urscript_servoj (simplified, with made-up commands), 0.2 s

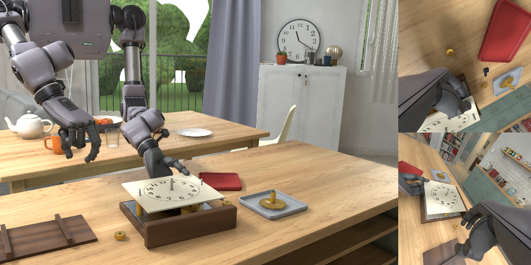R joints 57 -17 46 14 -76 -40, 702 -19 1031, 0 0 -100, 61 79 0, 40, tips 15 19 124, 23 74 125, 5 74 125, -11 40 66, -27 38 59. L joints 12 -2 87 147 51 37, 625 265 924, 88 48 5, -4 -3 100, 0, tips 15 -39 124, 21 -52 126, 5 -53 125, -11 -53 122, -29 -52 110. Torso joints 537. Base. Camera 1626 -61 1301, -91 33 -23, 33 94 2
right: servoj([0.9941, -0.2916, 0.8067, 0.2526, -1.3182, -0.7032])
right: rq_move(149)
right: set_thumb([0.015, 0.019, 0.124])
right: set_index([0.023, 0.074, 0.125])
right: set_middle([0.005, 0.074, 0.125])
right: set_ring([-0.011, 0.040, 0.066])
right: set_little([-0.027, 0.038, 0.059])
left: servoj([0.2126, -0.0342, 1.5233, 2.5719, 0.8959, 0.6499])
left: rq_move(255)
left: set_thumb([0.015, -0.039, 0.124])
left: set_index([0.021, -0.052, 0.126])
left: set_middle([0.005, -0.053, 0.125])
left: set_ring([-0.011, -0.053, 0.122])
left: set_little([-0.029, -0.052, 0.110])
set_torso([0.537])
set_base([0.000, 0.000, 0.0000])

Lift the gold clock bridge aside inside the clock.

right: rq_move(150)
right: set_thumb([0.015, 0.020, 0.124])
right: set_middle([0.005, 0.073, 0.125])
right: set_ring([-0.012, 0.041, 0.065])
left: servoj([0.2052, -0.0399, 1.5216, 2.5393, 0.8652, 0.6714])
left: set_thumb([0.025, -0.091, 0.083])
left: set_index([0.019, -0.023, 0.107])
left: set_middle([0.005, -0.038, 0.117])
left: set_ring([-0.010, -0.044, 0.118])
left: set_little([-0.029, -0.048, 0.109])
